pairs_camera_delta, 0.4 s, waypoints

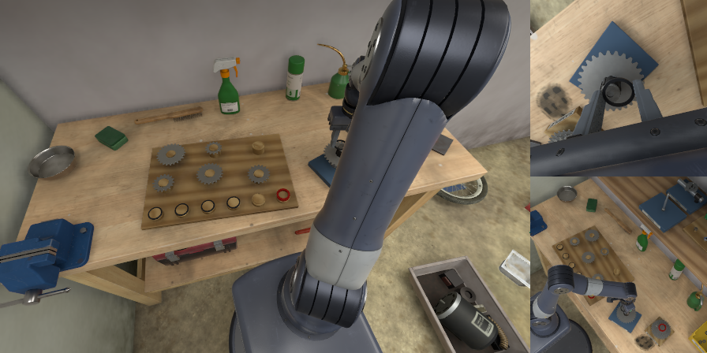R 229 -101 719, 0 57 82, -100 0 0, 39. Camera 668, 0 -57 -82

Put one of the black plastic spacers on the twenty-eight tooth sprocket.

position x=+15 y=-1 z=+15 rotation rx=+0.0 ry=+0.5 rz=+0.3 grip=-7
